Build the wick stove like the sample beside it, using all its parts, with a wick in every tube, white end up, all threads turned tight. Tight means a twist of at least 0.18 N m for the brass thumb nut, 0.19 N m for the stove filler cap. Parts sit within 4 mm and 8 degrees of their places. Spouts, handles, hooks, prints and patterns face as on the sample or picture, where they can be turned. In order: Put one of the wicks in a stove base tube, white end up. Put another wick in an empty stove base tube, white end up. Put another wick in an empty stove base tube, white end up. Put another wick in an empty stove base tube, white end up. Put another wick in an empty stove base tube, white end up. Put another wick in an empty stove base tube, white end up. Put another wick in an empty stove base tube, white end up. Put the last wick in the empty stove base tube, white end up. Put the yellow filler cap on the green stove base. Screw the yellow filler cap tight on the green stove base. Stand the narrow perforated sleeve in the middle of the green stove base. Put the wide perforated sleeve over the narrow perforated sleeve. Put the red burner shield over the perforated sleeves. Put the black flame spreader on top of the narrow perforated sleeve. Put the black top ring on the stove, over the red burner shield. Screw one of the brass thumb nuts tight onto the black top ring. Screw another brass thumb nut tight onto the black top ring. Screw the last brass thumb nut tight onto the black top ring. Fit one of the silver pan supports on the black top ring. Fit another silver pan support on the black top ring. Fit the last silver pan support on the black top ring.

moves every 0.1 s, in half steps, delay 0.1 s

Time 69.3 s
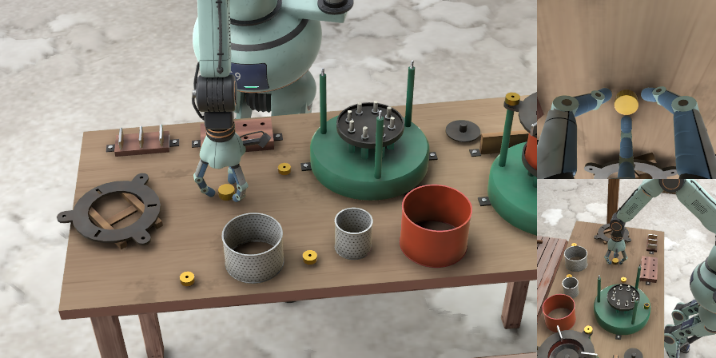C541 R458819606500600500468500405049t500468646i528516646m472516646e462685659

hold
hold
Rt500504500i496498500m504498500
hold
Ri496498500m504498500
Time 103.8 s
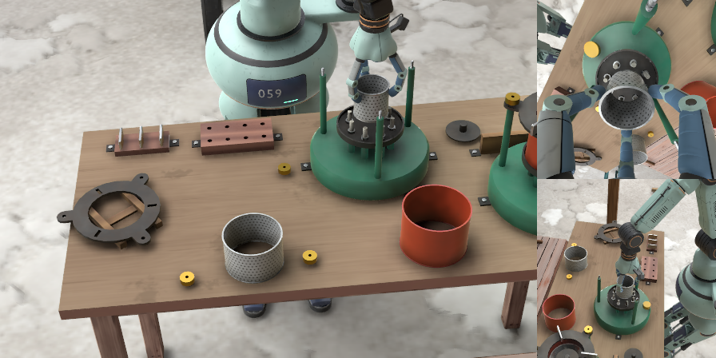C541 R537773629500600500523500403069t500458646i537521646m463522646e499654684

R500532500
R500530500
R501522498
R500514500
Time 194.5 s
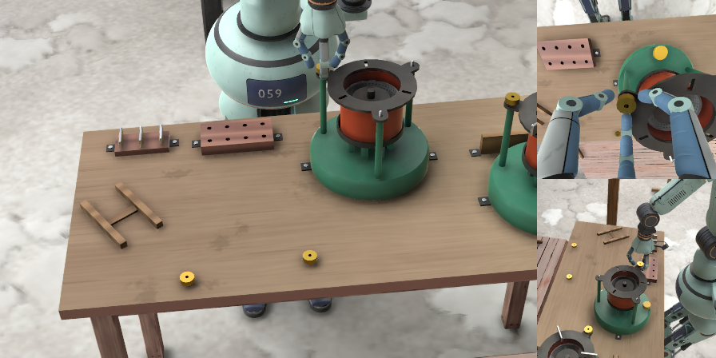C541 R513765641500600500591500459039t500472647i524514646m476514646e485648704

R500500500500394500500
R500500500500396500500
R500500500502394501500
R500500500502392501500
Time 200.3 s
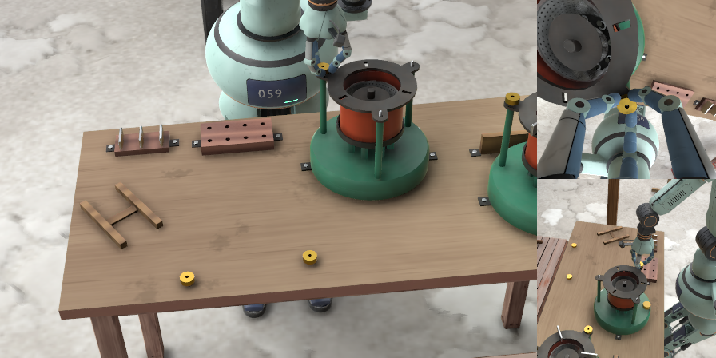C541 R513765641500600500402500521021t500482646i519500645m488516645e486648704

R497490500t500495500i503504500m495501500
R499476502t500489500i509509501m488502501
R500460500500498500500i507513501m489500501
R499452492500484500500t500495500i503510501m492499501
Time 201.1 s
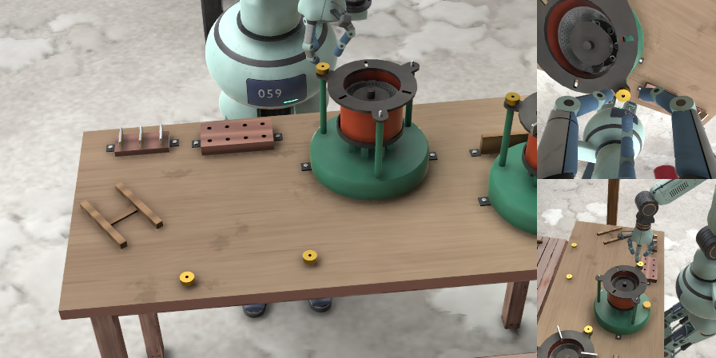C541 R512753637500600500400500503044t500470646i526514646m475516646e484648708

R494514445500464500500
R495520446500464500500
R494522448500464500500
R494526448499464502500
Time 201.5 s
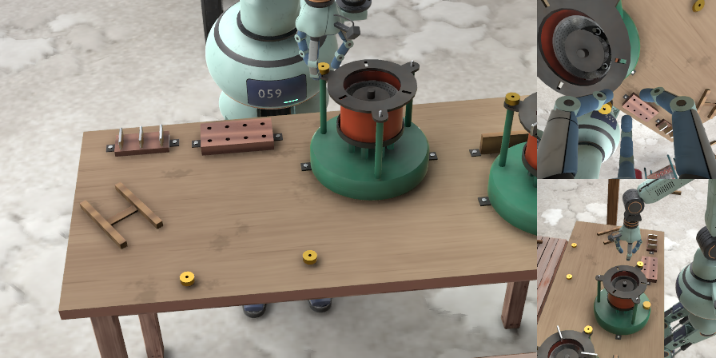C541 R511755625500600500403501475044t500470646i526515646m474515646e488649697

R493526450499464502500
R493526450500464500500
R496528449498464499500
R496528449498464499500
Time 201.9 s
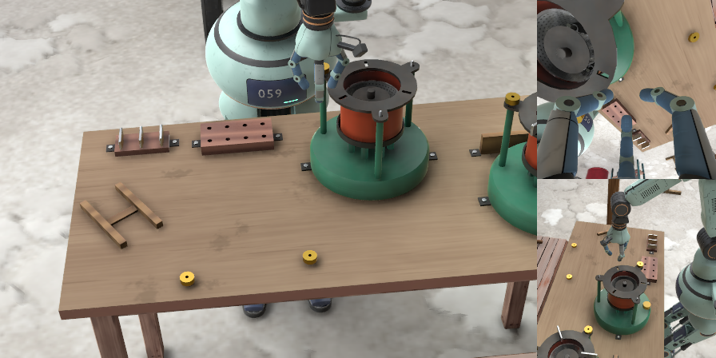C541 R509761613500600501414500450044t500470646i526515646m474515646e491653685

R493528450500462500500
R493528450500462500500
R493528450498464499500
R495526451498464499500
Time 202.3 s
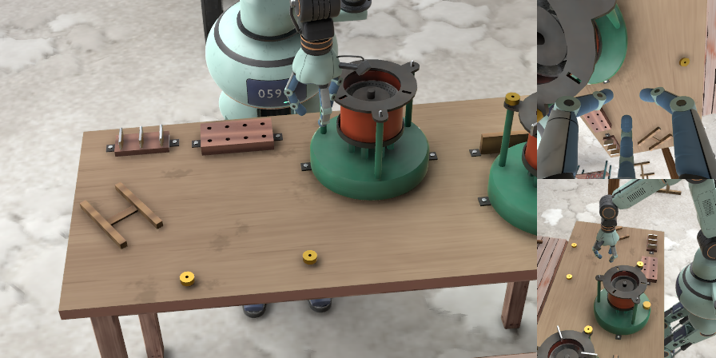C541 R508767602500600501432501427044t500470646i526515646m474515646e492658673

R495526451499464502500
R495528451499464502500
R494528448498464499500
R494528448498464499500
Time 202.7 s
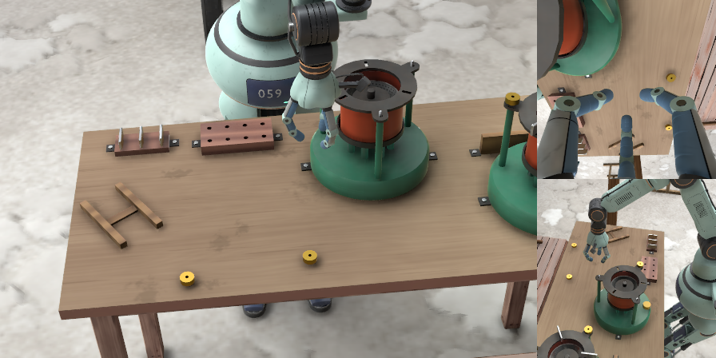C541 R506773591500600500454500411044t500470646i526515646m474515646e494664663

R495526451500464500500
R495526451500464500500
R495528451498464499500
R493530452498464499500
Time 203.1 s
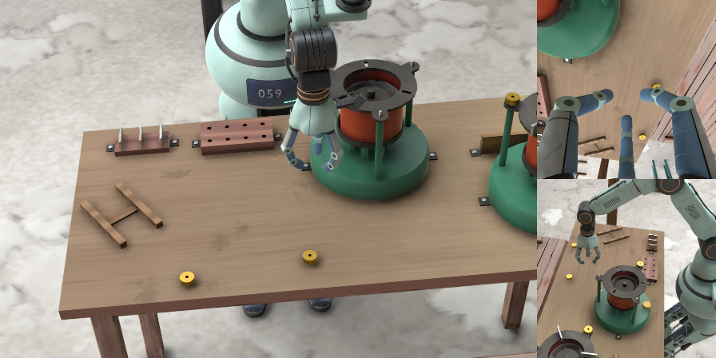C541 R505779580500600501480501402044t500470646i526515646m474515646e494671653

R493532452499464502500
R495532454499464502500
R495536454498462499500
R495538456498464499500
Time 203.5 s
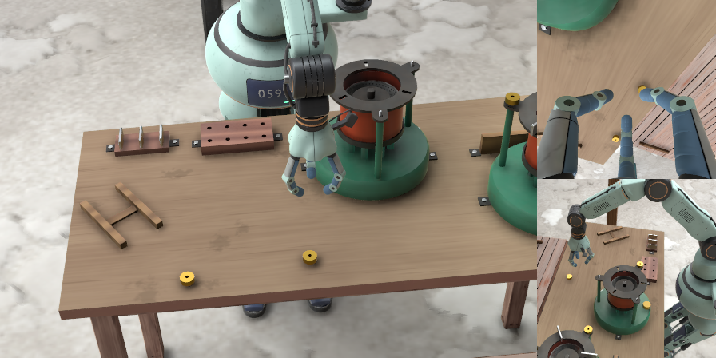C541 R504786569500600500508500400044t500470646i526515646m474515646e494680644

R496542459500464500500
R495546464500464500500
R495548466498464499500
R496550472497464500500
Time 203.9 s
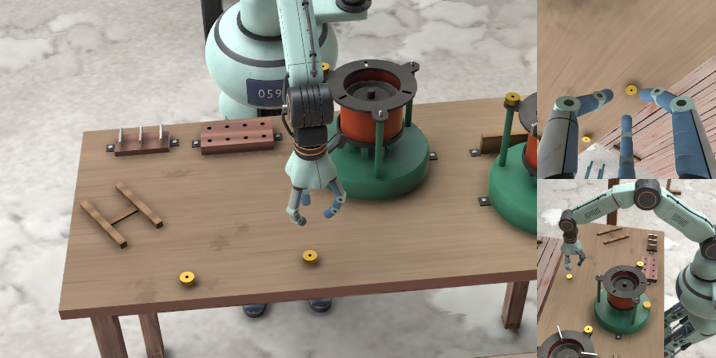C541 R503796560500600501536501407044t500470646i526515646m474515646e494691636

R498552479499464502500
R500552487500466500500
R499546492498470499500
R500528497498482499500
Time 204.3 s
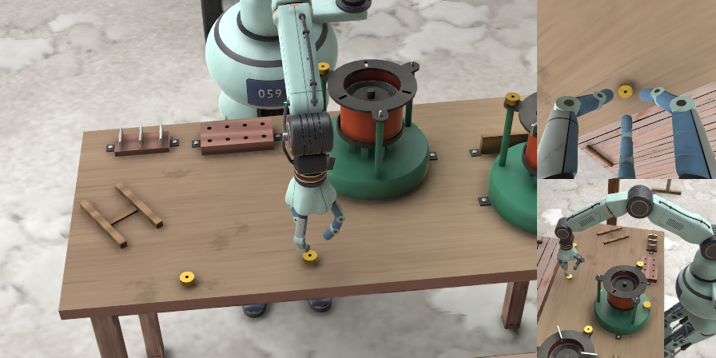C541 R502807555500600501560501420044t500470646i526515646m474515646e495701631

hold
hold
R500500500
hold
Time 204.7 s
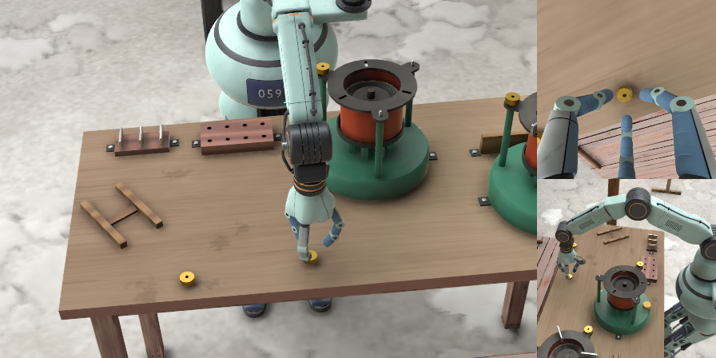C541 R502811555500600500566500425044t500470646i526515646m474515646e494703630

hold
hold
R500502500
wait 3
R497514500
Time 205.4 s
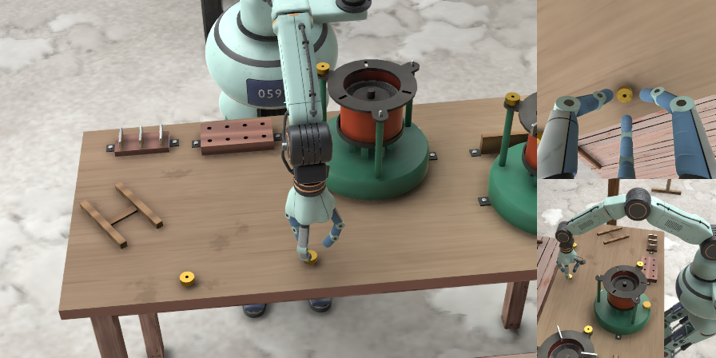C541 R502811555500600500566500425044t500470646i526515646m474515646e494703630

R494530501
R496538499
R498534499
R500522500
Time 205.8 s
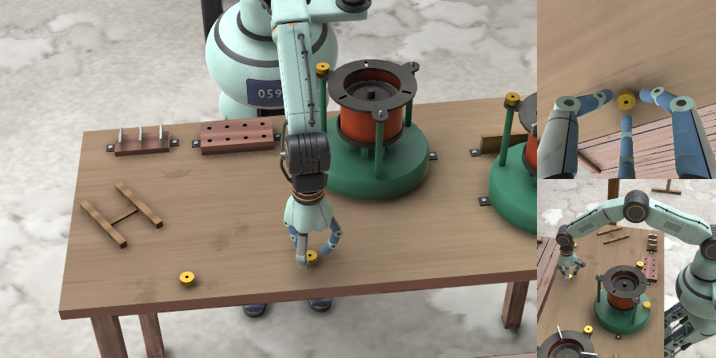C541 R501817555500600500566500425044t500470646i526515646m474515646e494707628

hold
hold
hold
Rt500504500i496498500m503498500
hold
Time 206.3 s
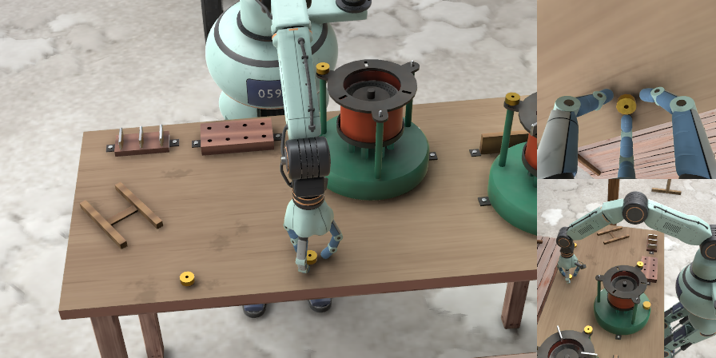C541 R501819555500600500566500425044t500470646i526515646m474515646e494708628

Rt500504500i496498500m504498500
Rt500504500i496498500m504498500
Ri496498500m503498500
Rt500504500i496498500m503498500
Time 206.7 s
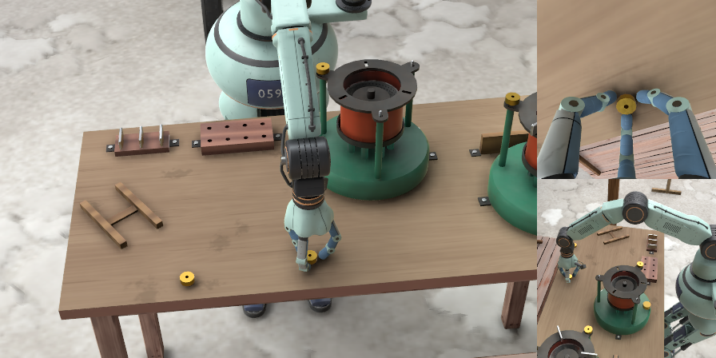C541 R501819555500600500566500425033t500476646i521512646m479513646e494708628

Rt500504500i496498500m503498500
Ri496498500m504498500
Rt500504500i496498500m504498500
Rt500502500i497498499m503498499
Rt500507497i490494495m510494495
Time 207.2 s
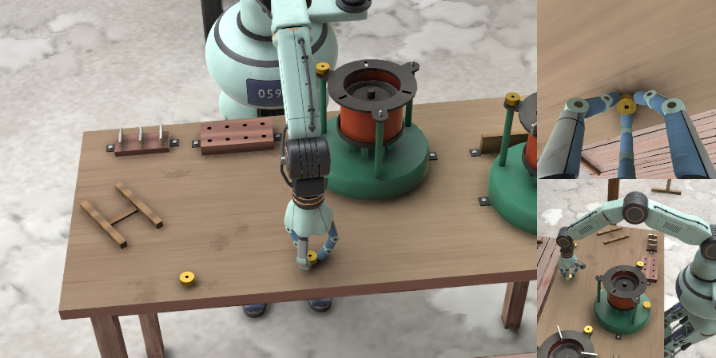C541 R501819555500600500566500425025t500480647i517510647m482511647e494708628

Rt500513493i482490489m517490490
R500488500500494500500t500515492i480489488m519489488
R502466501500486500500i481490489m519489489
R507450508500478500500
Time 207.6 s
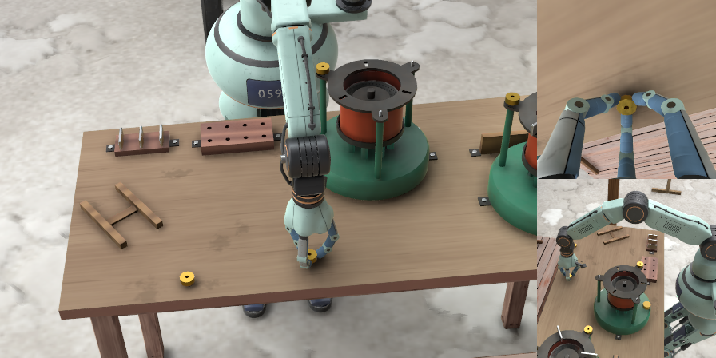C541 R501817555500600500568500427021t500482645i516509646m483510646e494708628

R511446516502470501500
R516448522502466501500
R519450524500462500500
R521452526500462500500
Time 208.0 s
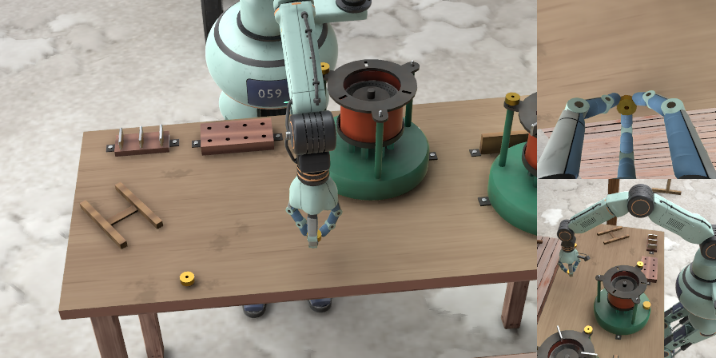C541 R504805559500600500583500445021t500482645i516509646m483510646e495699632

R521454528500462500500
R523454530500462500500
R524454531501462498500
R527456530503464500500
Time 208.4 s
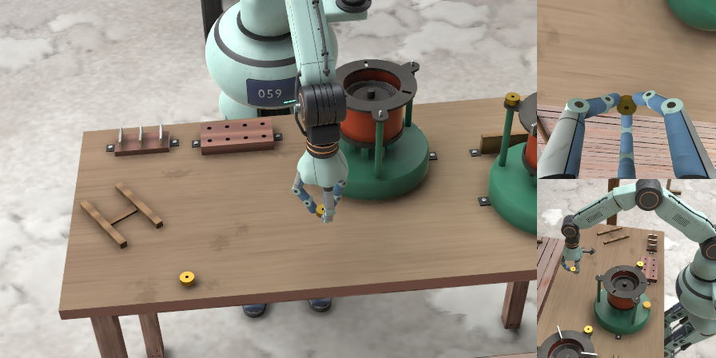C541 R509795565500600499596500471021t500482645i516509646m483510646e497688638

R527458530502464501500
R526458532500462500500
R525458534500462500500
R525458534502464501500
